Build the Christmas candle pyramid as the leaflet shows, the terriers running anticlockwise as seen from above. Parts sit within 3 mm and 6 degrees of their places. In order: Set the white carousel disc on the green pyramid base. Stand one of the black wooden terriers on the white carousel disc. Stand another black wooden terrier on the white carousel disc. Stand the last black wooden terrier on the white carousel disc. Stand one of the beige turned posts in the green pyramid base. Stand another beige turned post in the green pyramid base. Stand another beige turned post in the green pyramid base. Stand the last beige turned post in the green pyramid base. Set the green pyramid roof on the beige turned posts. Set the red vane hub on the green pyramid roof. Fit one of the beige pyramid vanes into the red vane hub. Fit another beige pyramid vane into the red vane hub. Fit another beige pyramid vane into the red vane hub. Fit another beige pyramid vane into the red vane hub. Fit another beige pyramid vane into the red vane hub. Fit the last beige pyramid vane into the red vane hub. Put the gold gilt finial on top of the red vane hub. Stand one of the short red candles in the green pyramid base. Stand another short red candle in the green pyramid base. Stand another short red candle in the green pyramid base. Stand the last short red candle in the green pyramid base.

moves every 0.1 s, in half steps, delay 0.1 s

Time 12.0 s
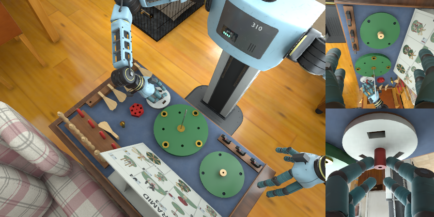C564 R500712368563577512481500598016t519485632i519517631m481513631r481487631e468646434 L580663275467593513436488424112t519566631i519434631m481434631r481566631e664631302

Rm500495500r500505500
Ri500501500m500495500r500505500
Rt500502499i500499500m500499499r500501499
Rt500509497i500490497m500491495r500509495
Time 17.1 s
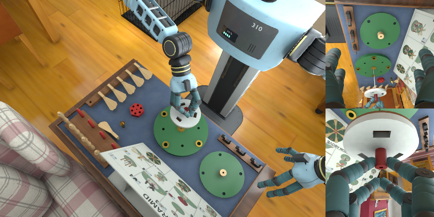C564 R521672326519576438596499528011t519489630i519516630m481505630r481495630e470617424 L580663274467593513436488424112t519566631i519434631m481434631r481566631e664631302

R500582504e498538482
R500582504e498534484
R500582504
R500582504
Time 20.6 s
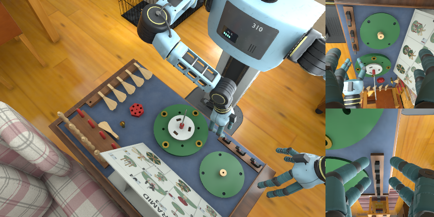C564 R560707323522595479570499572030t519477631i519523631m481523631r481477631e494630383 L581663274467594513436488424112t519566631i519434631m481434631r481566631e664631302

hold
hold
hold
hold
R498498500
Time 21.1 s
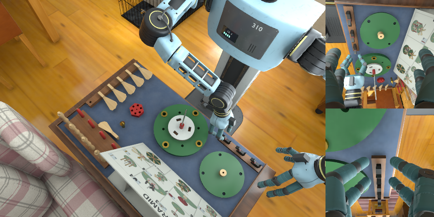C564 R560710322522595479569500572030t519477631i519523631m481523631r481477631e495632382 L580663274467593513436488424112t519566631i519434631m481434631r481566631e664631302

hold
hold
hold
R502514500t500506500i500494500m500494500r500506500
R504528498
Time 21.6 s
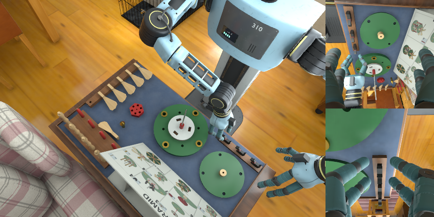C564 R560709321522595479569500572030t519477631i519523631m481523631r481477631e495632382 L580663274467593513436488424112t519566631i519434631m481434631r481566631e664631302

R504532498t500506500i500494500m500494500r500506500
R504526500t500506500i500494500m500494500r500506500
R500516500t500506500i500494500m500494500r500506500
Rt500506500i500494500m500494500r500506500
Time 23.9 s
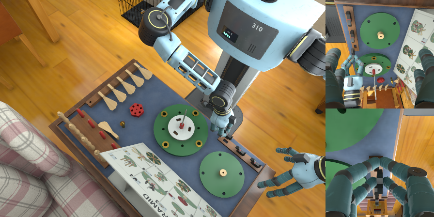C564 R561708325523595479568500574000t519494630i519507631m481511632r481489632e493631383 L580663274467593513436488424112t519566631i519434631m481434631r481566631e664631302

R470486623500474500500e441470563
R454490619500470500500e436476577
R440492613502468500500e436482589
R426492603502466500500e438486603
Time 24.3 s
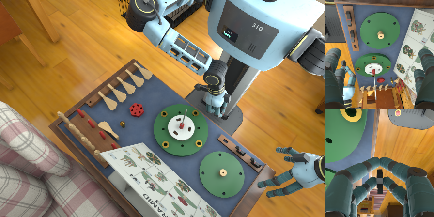C564 R557705345525595482556501583000t519494630i519507631m481511632r481489632e483626394 L580663274467593513436488424112t519566631i519434631m481434631r481566631e664631302

R414490594502464500500
R402490580502464500500
R393490566502462500500
R385492550502462500500
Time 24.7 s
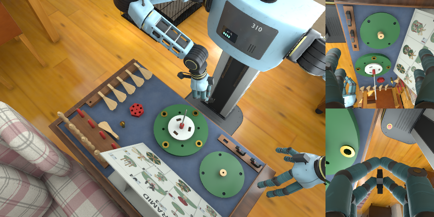C564 R542704362529595488537501593000t519494630i519507631m481511632r481489632e472624414 L580663274467593513436488424112t519566631i519434631m481434631r481566631e664631302

R379492534502462502500
R374492516502462502500
R374490498502464502500e497502544
R381490470502464502500e500496500
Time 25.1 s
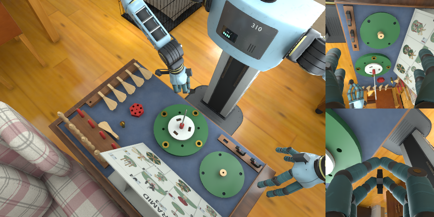C564 R521702368531595495515501599000t519494630i519507631m481511632r481489632e468625434 L580663275467593513436488424112t519566631i519434631m481434631r481566631e664631302

R397490446500466502500
R436492415500468502500
R478492394500470502500
R518494382500472502500
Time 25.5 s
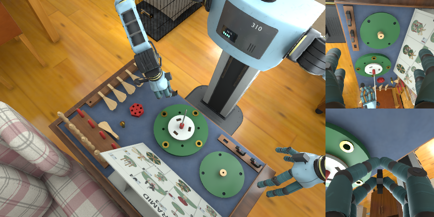C564 R503700360531595502494500600000t519494630i519507631m481511632r481489632e468625430 L580663275467594513436488424112t519566631i519434631m481434631r481566631e664631302

R538498383498474500500
R542510401498480500500
R535522425498486500500
R521526458498492500500
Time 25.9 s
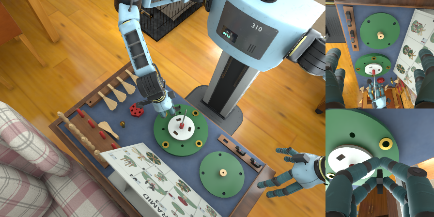C564 R508700340530595508478499598000t519494630i519507631m481511632r481489632e474627408 L581663274467594513436488424112t519566631i519434631m481434631r481566631e664631302

R510522482
hold
hold
hold
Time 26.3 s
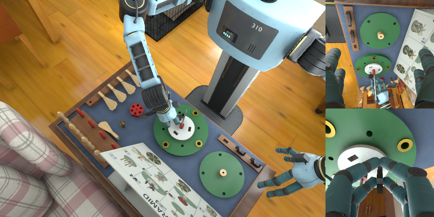C564 R510704335530595508475499597000t519494630i519507631m481511632r481489632e477630402 L580663274467594513436488424112t519566631i519434631m481434631r481566631e664631302

R500500502
hold
R500500504498500502500
R500500504498500506500
R502502504498500508500
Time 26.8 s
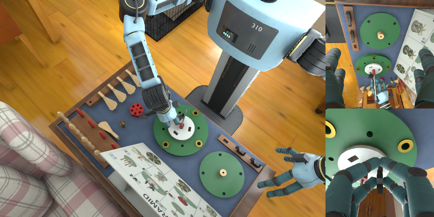C564 R510704335529595508475500597000t519494630i519507631m481511632r481489632e477630402 L580663274467593513436488424112t519566631i519434631m481434631r481566631e664631302

R502506504498500508500
R502508504
R500510504500500500500
R498512502500500496500
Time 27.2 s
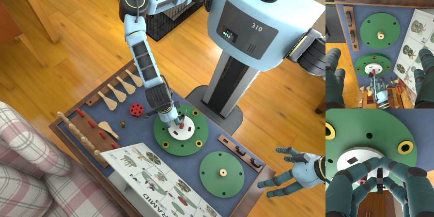C564 R511705335525597507475500597000t519494630i519507631m481511632r481489632e477629402 L581663274467593513436488424112t519566631i519434631m481434631r481566631e664631302

R498516502502500494500
R498516502500500494500
R500512504
hold
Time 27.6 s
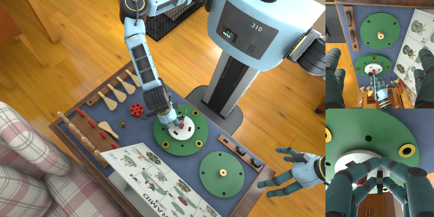C564 R510708335529596507475500597000t519494630i519507631m481511632r481489632e477632402 L580663274467593513436488424112t519566631i519434631m481434631r481566631e664631302

R500502502500500500500
R500500502
hold
L498502506t500494500i500506500m500506500r500494500
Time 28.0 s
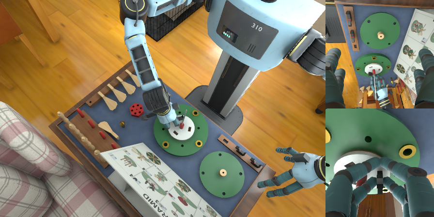C564 R510709335529595507475500597000t519494630i519507631m481511632r481489632e477632402 L581663274467593513436488424112t519566631i519434631m481434631r481566631e664631302

Rt500499500i500500499m500496498r500504498 L495518526496500494500t500488500i500512500m500512500r500488500
R500498502t500494501i500505500m500501499r500498499 L489540550492500488500t500488500i500512500m500512500r500488500
Rt500491501i500509501m500505500r500495500 L483566572486502478500t500489500i500511500m500511500r500489500
R500494504t500492501m500505500r500495500 L480582586481502470500t500489500i500511500m500511500r500489500
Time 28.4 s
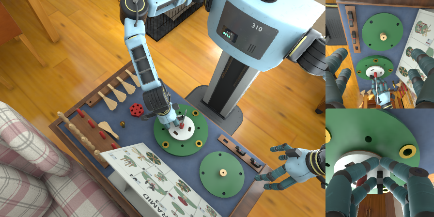C564 R510709335529595508475500597003t519490631i519509630m481512631r481488631e477632402 L579668279471595510435488425092t519554631i519445631m481445631r481555631e664631302

R498478502t500495500m500504500r500496500 L478592590477502464500t500489500i500511500m500511500r500489500
R492458504 L478592590477502460500t500489500i500511500m500511500r500489500e429474455
R476446516r500499500 L480594590477502460500t500489500i500511500m500511500r500489500e405466448
R457446535500500502500 L480594588477502460500t500489500i500511500m500511500r500489500
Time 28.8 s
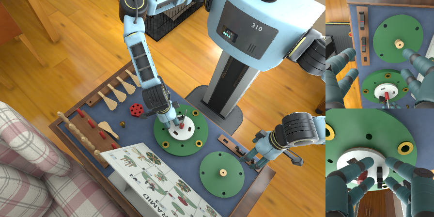C564 R510704335529596507475500597016t519484631i519516631m481517631r481483631e477631402 L576684294493600497432493427066t519540631i519458631m481458631r481542631e658630298

R435460559502500504500 L482596584479502464500t500488500i500511500m500511500r500489500
R418474580502500504500e470476579 L483594574483502470500t500489500i500512500m500512500r500488500
R408486592 L491584550490502480500t500494500i500511500m500511500r500489500
R406492596502500502500 L499570526494502490500t500496500i500506500m500506500r500494500
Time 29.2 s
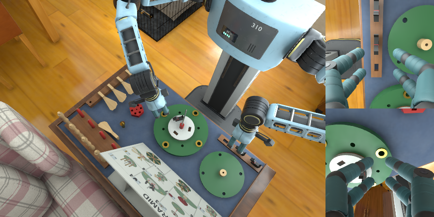C564 R498698345527596507475500597016t519483631i519516631m481517631r481483631e472626412 L573701308515598485431499428038t519526631i519471632m481471632r481529632e635626288

R406494598 L504544510t500497499i500503499m500503499r500497499
R408496596 L504522504t500499499i500502499m500502499r500498499
R406496598502498498500
R408496596500498496500 Li500501500m500501500r500499500
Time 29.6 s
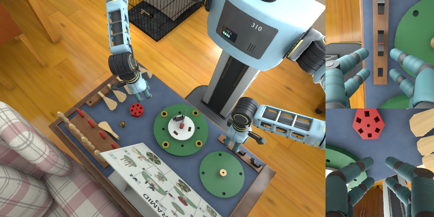C564 R481696361526596507475499597016t519483631i519516631m481517631r481483631e468625430 L573709310517597483430500428031t519523631i519476631m481476631r481524631e628628287

R418498586 L500498500
R433498571500500498500e503502552
R461500545 L502498500
R482498520
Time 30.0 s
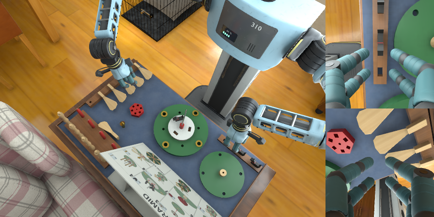C564 R467696376529596507475501597016t519483631i519516631m481517631r481483631e468627444 L573709310517597483430500428030t519523631i519477631m481477631r481523631e628628287

hold
hold
hold
hold
hold
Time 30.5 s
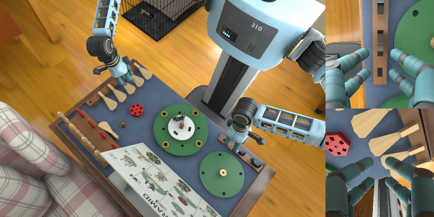C564 R465696377529596507475500597016t519483631i519516631m481517631r481483631e468626446 L573709309517597483430500428030t519523631i519477631m481477631r481523631e628628287

hold
R504500500
hold
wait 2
L504514498t500496500i500505500m500505500r500495500
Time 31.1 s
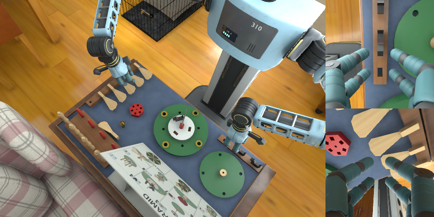C564 R466696377528596507475500597016t519483631i519516631m481517631r481483631e468626445 L573709309517597483430500428030t519523631i519477631m481477631r481523631e628628287

L504528496
L506534496i500505500m500505500r500495500
L504528498t500496500i500505500m500505500r500495500
L504516500i500505500m500505500r500495500
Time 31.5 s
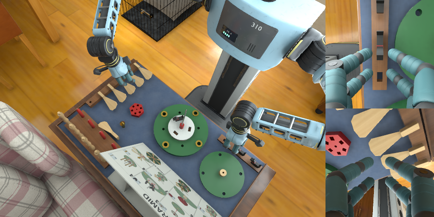C564 R466696377528596507475500597016t519483631i519516631m481517631r481483631e468626445 L573713309517597483430500428022t519520630i519482631m481482631r481518631e627630287

R502498502 Lt500496500i500505500m500505500r500495500
Lt500496500i500505500m500505500r500495500
Li500505500m500505500r500495500
Lt500496500i500505500m500505500r500495500
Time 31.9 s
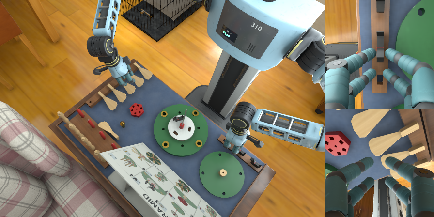C564 R466696377528596507475500597016t519483631i519516631m481517631r481483631e468626446 L574715309517597483430500428011t519515631i519488631m481488631r481513631e627631287

Li500505500m500505500r500495500
Lt500501500i500500499m500505500r500495500
Lt500502500i500500499m500505500r500495500
Lt500495498i500509496m500507497r500493497
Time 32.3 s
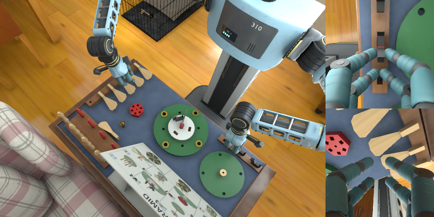C564 R466696377528596507475500597016t519483631i519516631m481517631r481483631e468626446 L574715309517597483430500428008t519514631i519489631m481493631r481507631e627631287

Lt500485494i500523489m500520488r500480488
Lt500477488i500533479m500530478r500470478
Lt500476487i500534477m500532476r500468476
hold
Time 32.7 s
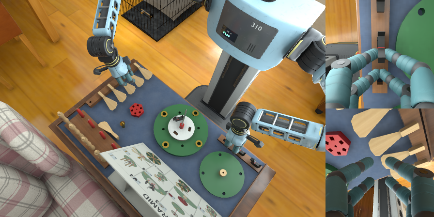C564 R466696377528596507475500597016t519483631i519516631m481517631r481483631e468626445 L574715309517597483430500428003t519512630i519492630m481495630r481505630e627631287

Lr500469477
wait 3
L502500500
hold
hold
L502494500
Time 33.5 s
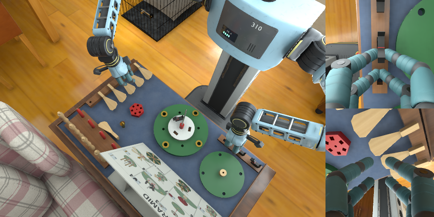C564 R466696377528596507475500597016t519483631i519516631m481517631r481483631e468626445 L574715309517597483430500428003t519512630i519492630m481495630r481505630e627631287

L500484502
L496466512500504500500
L489452528500514500500
L475452562498532500500e448472499
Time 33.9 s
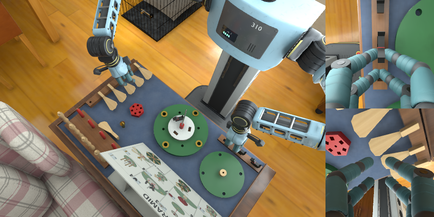C564 R466696377528596507475500597016t519483631i519516631m481517631r481483631e468626445 L573711310517597483429500429003t519512630i519492630m481495630r481505630e628630287

L462462595498550500500
L446470611498566502500
L432476607500576502500
L414478586500582502500
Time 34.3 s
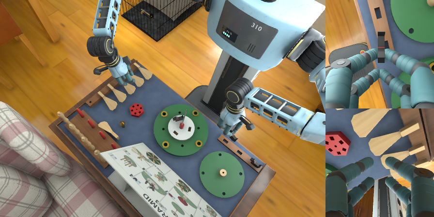C564 R466696377528596507475500597016t519483631i519516631m481517631r481483631e468627445 L565704325510597477411499455003t519512630i519492630m481495630r481505630e614626287

L395480562502584502500e397484532
L381480534502580502500
L376484512502574504500
L392498498502558504500
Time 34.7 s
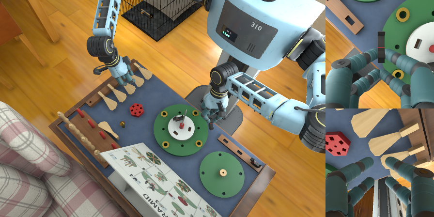C564 R466696377528596507475500597016t519483631i519516631m481517631r481483631e468626445 L546701335498597475400499502003t519512630i519492630m481495630r481505630e595623292

L414512494502542504500
L448520495500524504500
L476518496
L496512498
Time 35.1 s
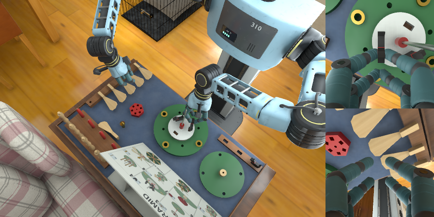C564 R465696377528596507475500597016t519483631i519516631m481517631r481483631e468626446 L532703334492597477404498526003t519512630i519492630m481495630r481505630e588624295

hold
hold
hold
L502502498506500500500
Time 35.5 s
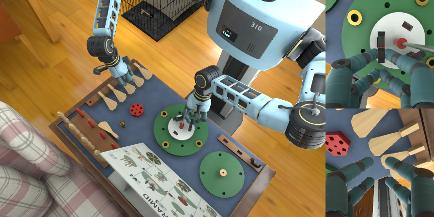C564 R466696377528596507475500597016t519483631i519516631m481517631r481483631e468626446 L532704334490597477404497527003t519512630i519492630m481495630r481505630e588625295

L502504496508500498500
L502506496508500498500
L502508498
L502510502500500500500
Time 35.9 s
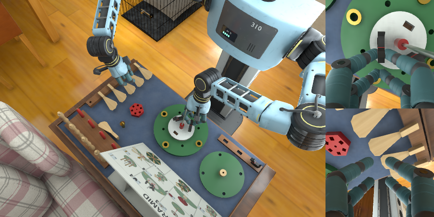C564 R466696377529596507475500597016t519483631i519516631m481517631r481483631e468626446 L532705334492598481404497527003t519512630i519492630m481495630r481505630e589626295

L502512502496500502500
L504516502494500502500
L504516502
L504512500
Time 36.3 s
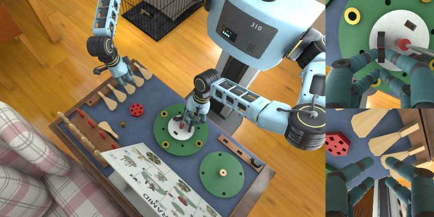C564 R466696377529596507475500597016t519483631i519516631m481517631r481483631e468626446 L532707334491597479404497527003t519512630i519492630m481495630r481505630e588627295

L502506500
hold
hold
L502498500t500483492i500527484m500524484r500476484
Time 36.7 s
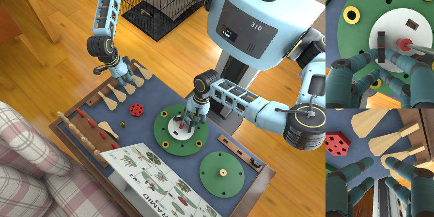C564 R466696377529596507475500597016t519483631i519516631m481517631r481483631e468626446 L532709334491597479404497527003t519512630i519492630m481495630r481505630e587628295

Lt500494498i500510496m500509496r500491496
Lt500501500i500499500m500499500r500501500
L502496500t500503500i500497500m500497500r500503500
L504478502t500505500i500495500m500495500r500505500
